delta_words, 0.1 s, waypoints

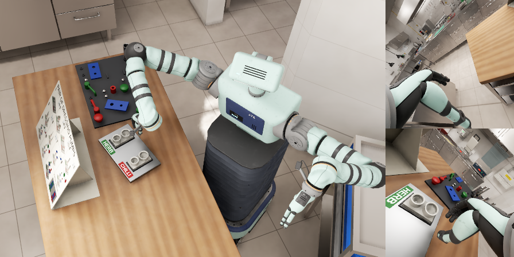R -148 1454 1051, -4 100 -2, -45 0 89, 31, tips 13 18 104, 18 61 105, 4 60 105. L 407 1277 597, 0 100 0, 62 0 79, 81, tips 13 10 103, 18 -89 104, 3 -90 105. Base. Camera 1544, 5 81 59, 100 -6 0

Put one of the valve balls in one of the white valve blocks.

R left 32 down 2 away 93 cw 9 tipright 1 close 9t501509499i500494499m500497500 L down 1 near 1 tipaway 0 B500500500
